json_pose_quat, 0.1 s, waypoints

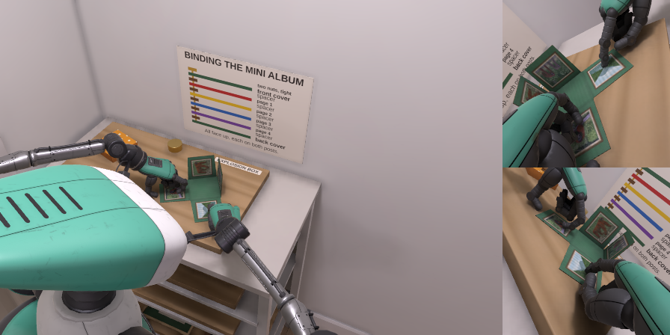R 462 198 14, 14 25 -96, 48 83 28, 0, tips 32 78 94, 29 110 121, 6 40 64, -10 38 59, -22 38 54. L 423 387 26, 5 -4 -100, -87 49 -7, 33, tips 15 -14 109, 15 -80 110, 6 -44 74, -10 -40 66, -21 -39 59. Base. Camera 15 -431 925, 50 56 -66, 76 -65 2
{"right": {"position": [0.462, 0.198, 0.014], "rotation": [0.034, 0.255, 0.956, 0.140], "gripper": 0.000, "thumb": [0.032, 0.078, 0.094], "index": [0.029, 0.110, 0.121], "middle": [0.006, 0.040, 0.064], "ring": [-0.010, 0.038, 0.059], "little": [-0.022, 0.038, 0.054]}, "left": {"position": [0.423, 0.387, 0.026], "rotation": [0.013, -0.502, 0.864, -0.031], "gripper": 0.033, "thumb": [0.015, -0.014, 0.109], "index": [0.015, -0.080, 0.110], "middle": [0.006, -0.044, 0.074], "ring": [-0.010, -0.040, 0.066], "little": [-0.021, -0.039, 0.059]}, "base": [0.000, 0.000, 0.000]}

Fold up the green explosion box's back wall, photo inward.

{"right": {"position": [0.464, 0.196, 0.005], "rotation": [0.033, 0.261, 0.957, 0.124], "index": [0.026, 0.100, 0.125], "ring": [-0.010, 0.038, 0.058]}, "left": {"position": [0.424, 0.387, 0.025], "rotation": [0.013, -0.503, 0.864, -0.027], "thumb": [0.015, -0.013, 0.109]}}
